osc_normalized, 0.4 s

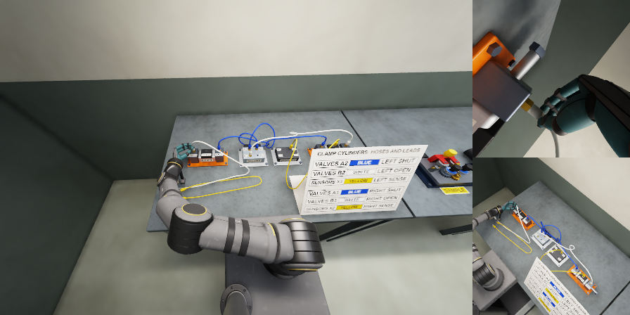R 517 350 951, 70 -70 -14, 71 70 0, 3, tips 12 28 105, 19 45 105, 5 42 106. Base. Camera 11 156 1544, 59 -3 -81, -6 -100 0

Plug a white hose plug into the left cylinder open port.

[0.000, 0.000, 0.008, 0.000, 0.000, 0.000, 1.00, 0.000, 0.000, 0.000, 0.000, 0.000, 0.000, 0.000, 0.000, 0.000, 0.000, 0.000, 0.000]
